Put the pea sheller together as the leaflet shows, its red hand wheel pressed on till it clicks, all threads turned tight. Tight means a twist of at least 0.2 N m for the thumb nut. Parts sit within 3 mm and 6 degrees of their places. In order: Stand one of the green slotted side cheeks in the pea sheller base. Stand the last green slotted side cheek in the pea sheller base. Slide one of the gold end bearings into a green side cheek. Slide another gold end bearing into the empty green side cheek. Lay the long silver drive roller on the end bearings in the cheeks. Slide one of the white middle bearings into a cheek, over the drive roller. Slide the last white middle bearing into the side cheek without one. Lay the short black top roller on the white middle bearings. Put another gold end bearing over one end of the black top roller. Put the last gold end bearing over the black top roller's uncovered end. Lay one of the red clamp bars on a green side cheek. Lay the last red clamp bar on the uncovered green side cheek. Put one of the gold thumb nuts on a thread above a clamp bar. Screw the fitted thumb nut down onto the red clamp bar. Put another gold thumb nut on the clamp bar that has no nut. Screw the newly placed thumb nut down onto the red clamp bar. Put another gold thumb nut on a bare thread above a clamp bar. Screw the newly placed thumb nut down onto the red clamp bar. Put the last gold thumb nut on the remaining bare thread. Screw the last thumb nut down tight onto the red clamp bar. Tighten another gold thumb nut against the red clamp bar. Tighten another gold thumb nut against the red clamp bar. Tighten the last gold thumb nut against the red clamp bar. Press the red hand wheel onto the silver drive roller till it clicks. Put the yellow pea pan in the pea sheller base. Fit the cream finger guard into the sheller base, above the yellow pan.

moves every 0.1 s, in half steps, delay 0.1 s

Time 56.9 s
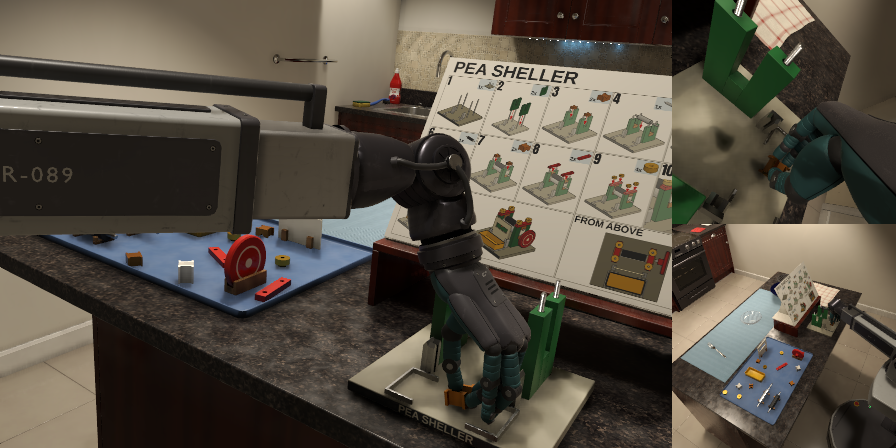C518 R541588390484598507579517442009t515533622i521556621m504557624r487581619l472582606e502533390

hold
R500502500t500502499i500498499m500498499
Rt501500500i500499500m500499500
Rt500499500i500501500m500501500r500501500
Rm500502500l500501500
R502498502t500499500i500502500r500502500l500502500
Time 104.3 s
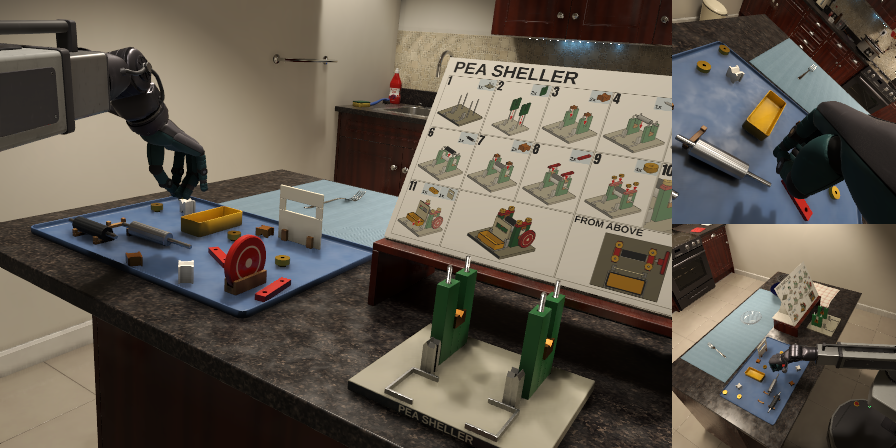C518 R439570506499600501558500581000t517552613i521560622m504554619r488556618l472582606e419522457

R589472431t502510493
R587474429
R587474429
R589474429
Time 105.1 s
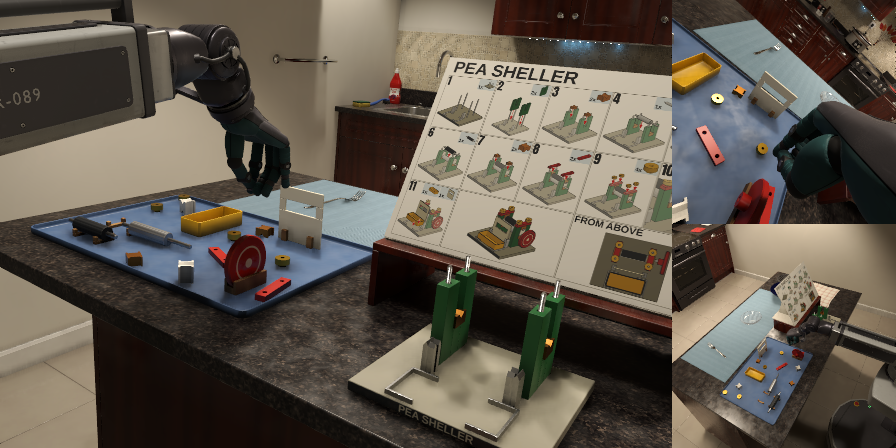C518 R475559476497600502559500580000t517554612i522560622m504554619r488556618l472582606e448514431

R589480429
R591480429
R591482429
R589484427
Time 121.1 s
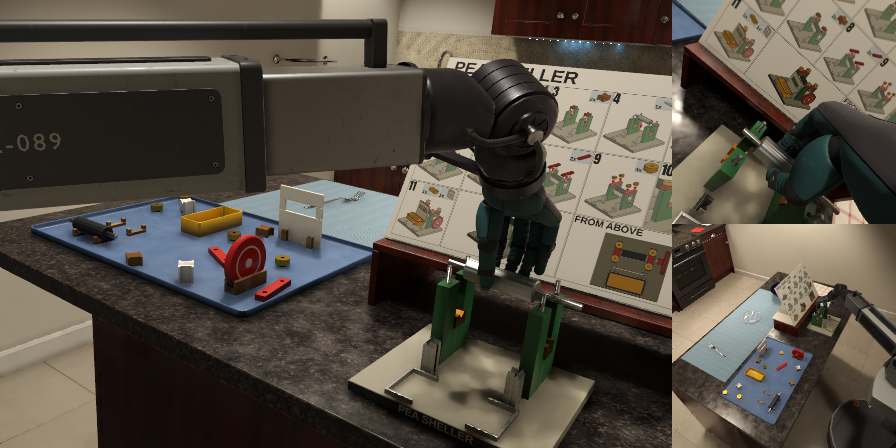C518 R550566414497600501556501583019t517532621i522566623m504565623r487565619l473580606e516517382

R502532500500496502500
R502532500502498504500
R502528500
R500526500502500502500
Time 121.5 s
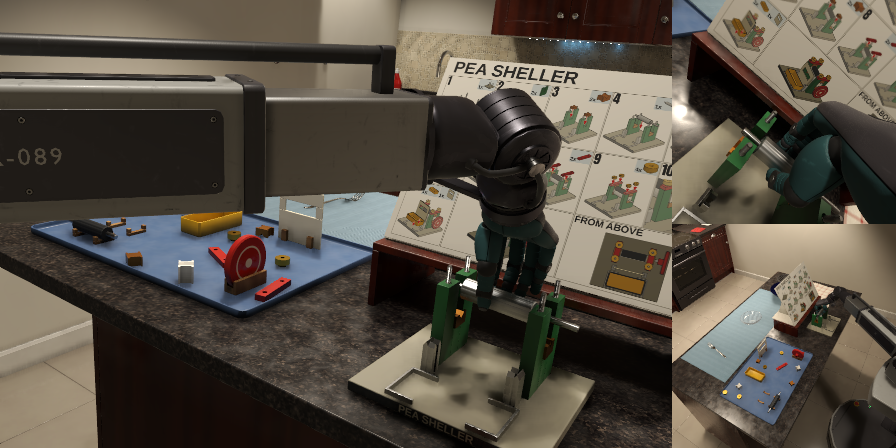C518 R551572414495600502553501585019t517532621i522566623m504565623r487565619l473580606e517522381

R500520500
R500516500
R502508500
R504504498
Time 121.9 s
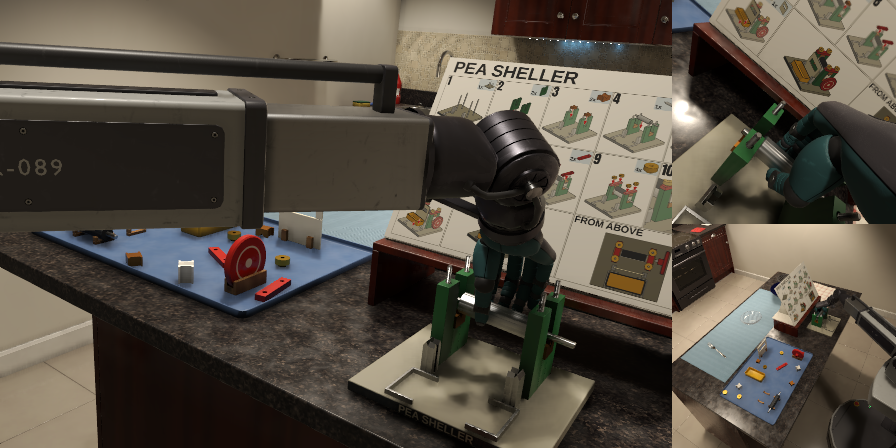C518 R550576414495600503553501585019t517532621i522566623m504565623r487565619l473580606e517526380

R504504500496500494500
R500508502491500489500
R498508502
R498508500
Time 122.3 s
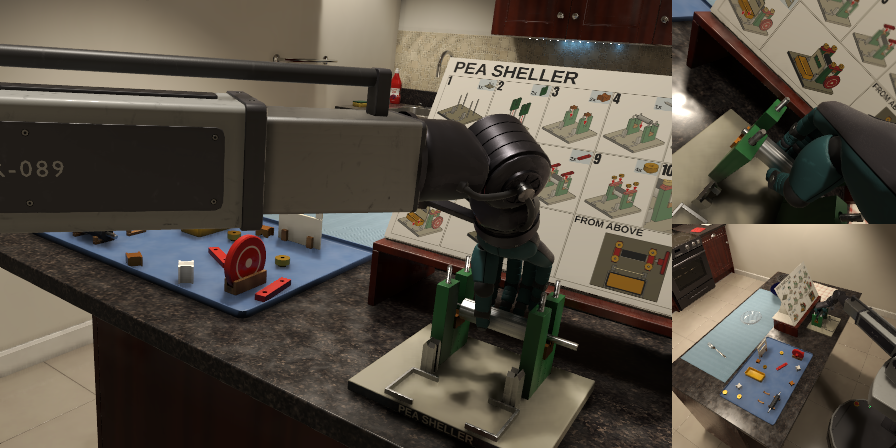C518 R551578414499600499553501585019t517532621i522566623m504565623r487565619l473580606e516527381

R500506500
R500506502
hold
hold
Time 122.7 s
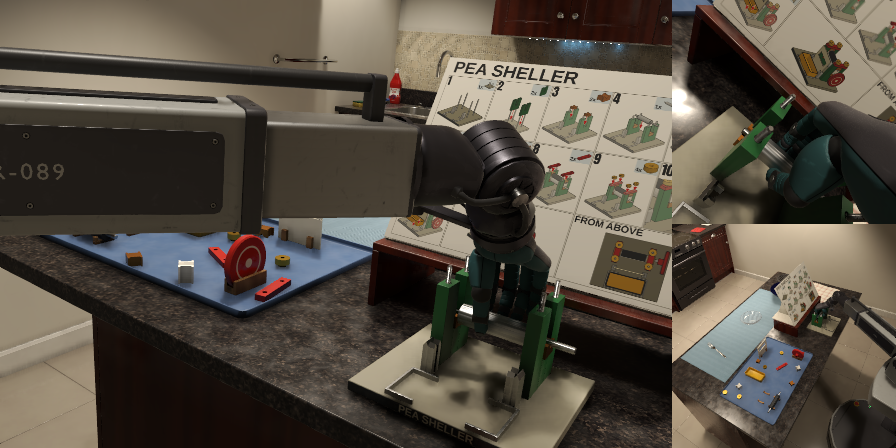C518 R551579414500600499553501585019t517532621i522566623m504565623r487565619l473580606e515529382

hold
R500502500t500517494i500491499m500494498r500498499
Rt499500500i500501500m500501500r500501500
Rt500499500l500501500
R500500502
Rt500500499i500501500m500501500r500501500l500502500
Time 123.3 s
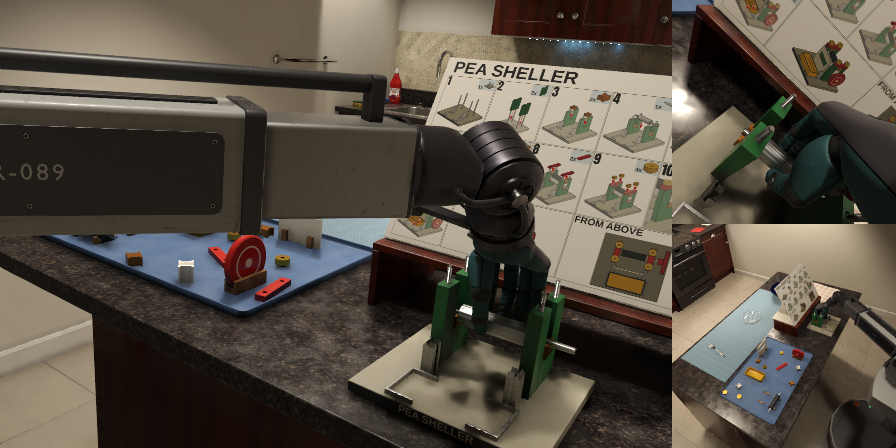C518 R550579414500600499553501585023t517530622i522568624m504567623r487566619l473581606e515529382

Rt500499500r500502500l500501500
Rt500496500i500505500m500505500r500505500l500504499
R502500500t499491500i500507499m500507499r500508500l500509497
Rt499490500i499507499m500508499r500509500l500510497
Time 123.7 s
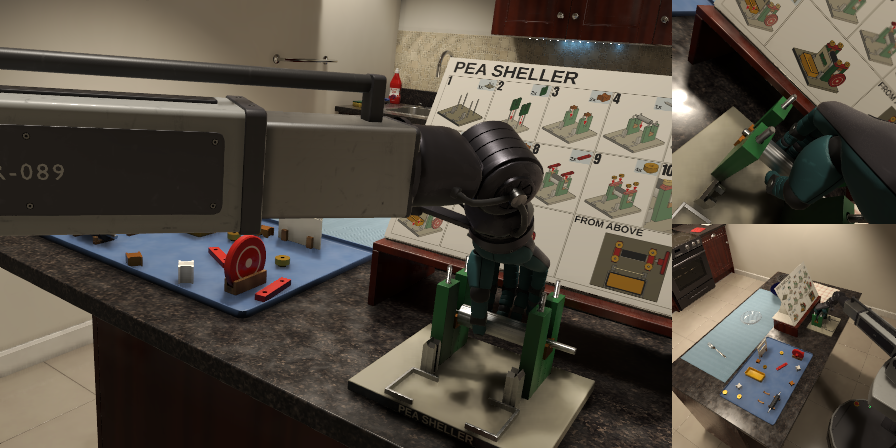C518 R550579414500600499553501585029t517527622i522571624m504570623r487569619l473584606e515529382

Rt499494500i499504499r500506500l499508497
Rt499499500i499499500m501500500r500501500l499502499
R500488500l500499500
R502468502m500498500l500498501
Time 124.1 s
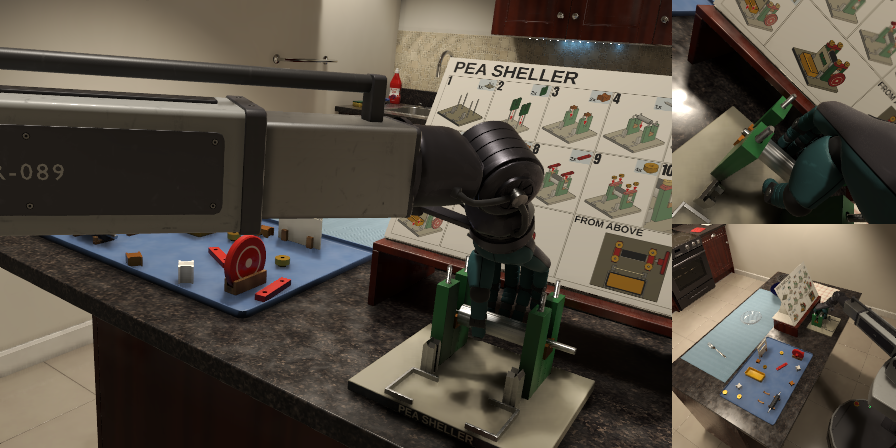C518 R550579414500600499553501585041t515520622i521575623m504575623r487576619l472592603e515529382

R502444502498502500500l500497501
R500428502r500499500
R489416511498506502500l500498501
R476408524496512504500l500498501
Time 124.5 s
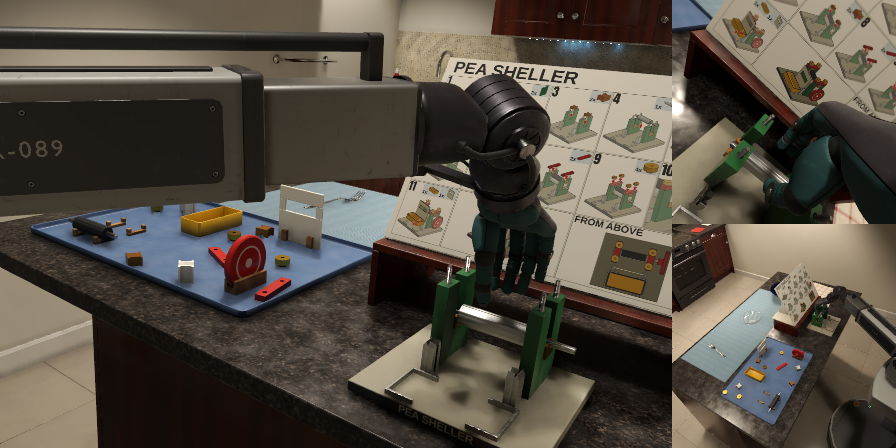C518 R550567414500600498554502584039t515520622i521574623m504574623r487575619l472589604e515520382

R457416539494518506500l501497501
R438434551493520509500l500498501
R422458560491520509500l500498501
R415474567489520507500l500498501
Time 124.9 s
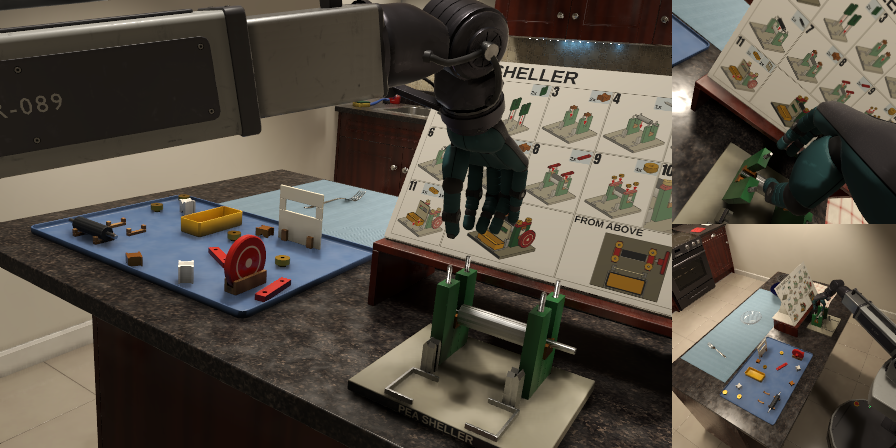C518 R540551422495600494564508576039t515521622i521574623m504574623r487574619l472587605e506505391

R411488567488520505500l500498501
R409498567488520505500l500498501
R409506565490518503500l500498501
R409512563490518501500l500497501
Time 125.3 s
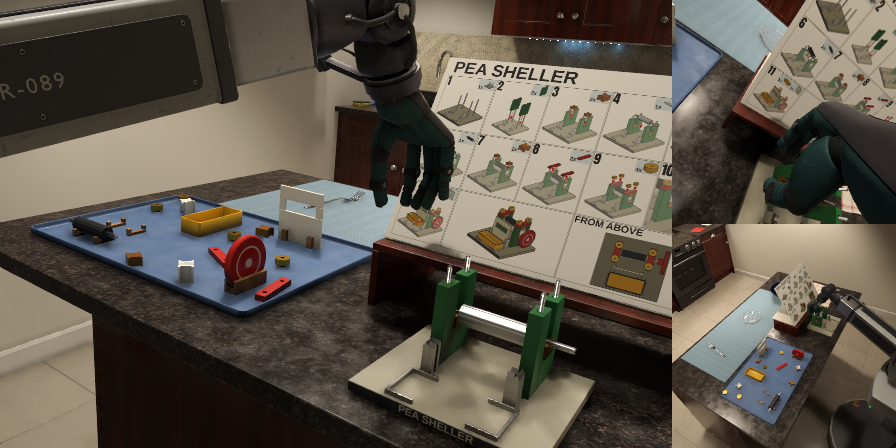C518 R520549436490599487575516565039t515521622i521574623m504574623r487574619l472584606e489501406

R408516561492516499500
R406520559494516496500l500497501
R406524557494516494500
R406528555496516494500l500497501
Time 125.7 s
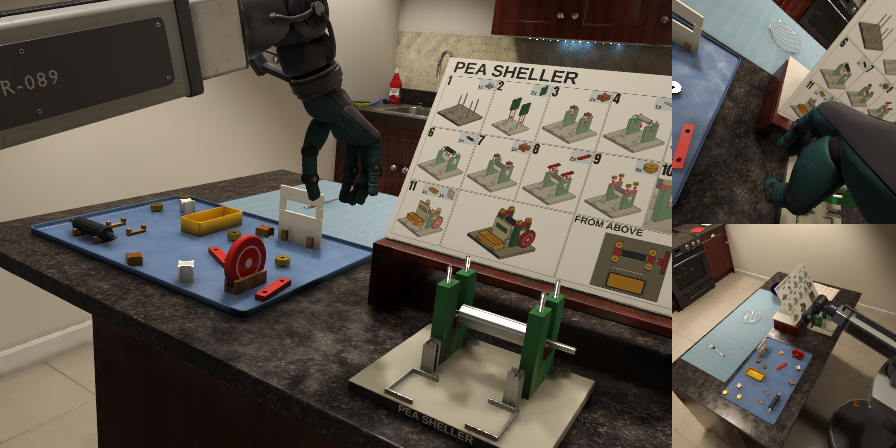C518 R500552448491598482583517554039t515521622i521574623m504574623r487574619l472581607e470503420

R408532553498516494500
R408534551499516492500l501497500
R408538549501516492500
R407540547503518492500
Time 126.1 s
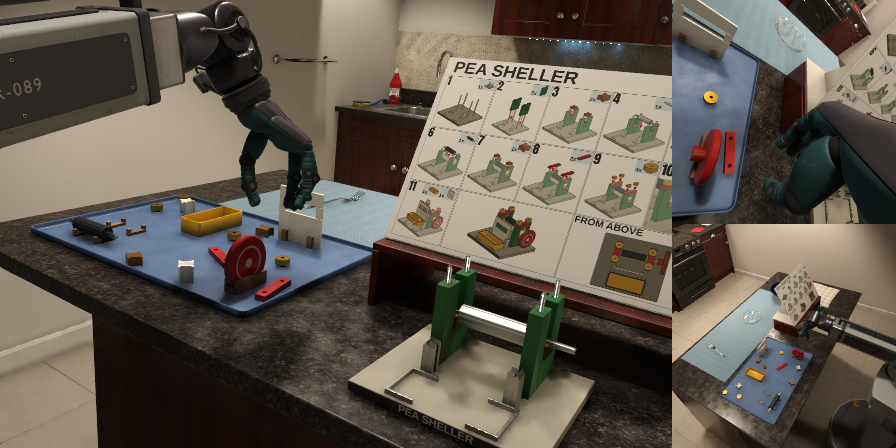C518 R481559459495598481589513543039t515521622i521574623m504574623r487574619l472577607e450509431

R409546545503518492500l500499500
R411550543505518492500l500498501
R417558539508518493500
R422564534510520495500l500499500
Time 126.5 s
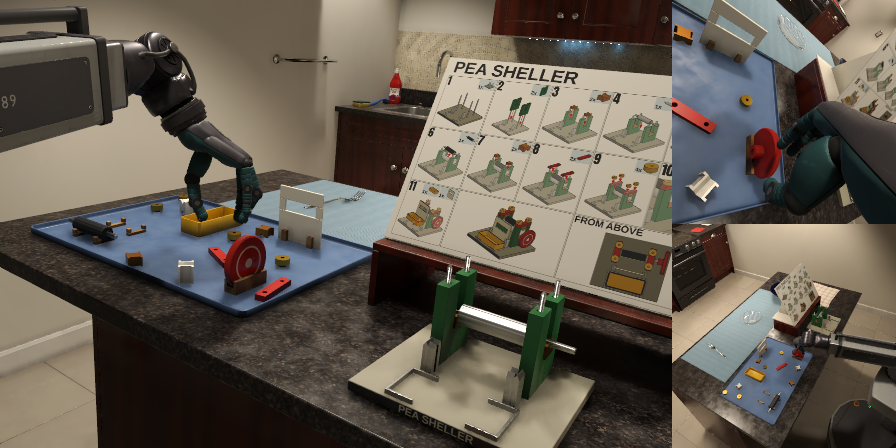C518 R461569468500599485595505531039t515521622i521574623m504574623r487574619l473575607e431518439

R442562527508518497500l500501500
R465552515504514498500l500502500
R487534507502508500500
R496514502
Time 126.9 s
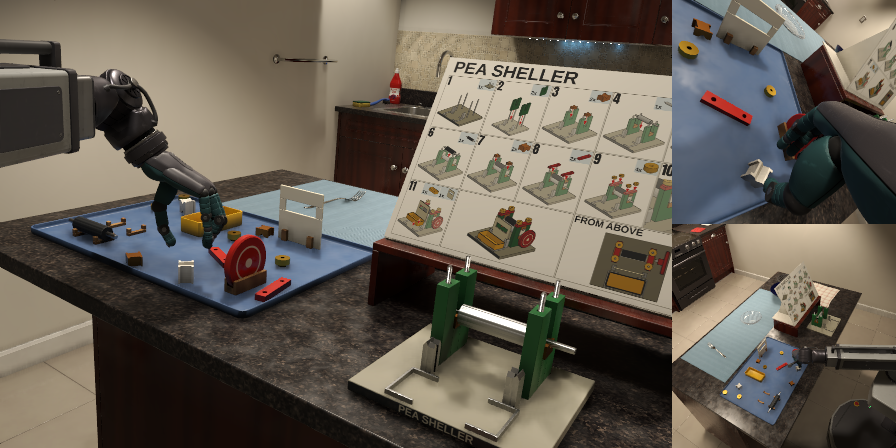C518 R450581473502599489598501520039t515521622i521574623m504574623r487574619l473576607e419529445

R502504500
hold
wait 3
R504500500
hold
